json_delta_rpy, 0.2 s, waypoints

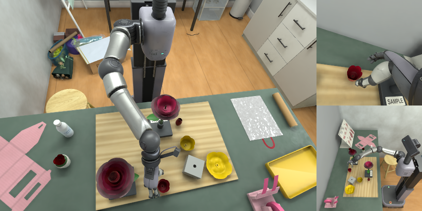R 733 -100 1044, 17 34 -92, 89 -45 0, 64, tips 12 1 105, 20 78 106, 5 78 105, -8 34 55. Base. Camera 761 -179 1713, -47 18 -86, 18 98 10

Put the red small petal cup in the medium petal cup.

{"arm": {"position": {"x": 1.4, "y": -0.3, "z": -1.5}, "rotation": {"roll": 0.0, "pitch": -0.1, "yaw": -0.3}, "thumb": {"thumb_x": 0.1, "thumb_y": -0.4, "thumb_z": 0.0}, "index": {"index_x": 0.0, "index_y": 0.5, "index_z": -0.5}, "middle": {"middle_x": 0.0, "middle_y": -0.7, "middle_z": 0.0}, "ring": {"ring_x": 0.0, "ring_y": 0.1, "ring_z": 0.0}}}
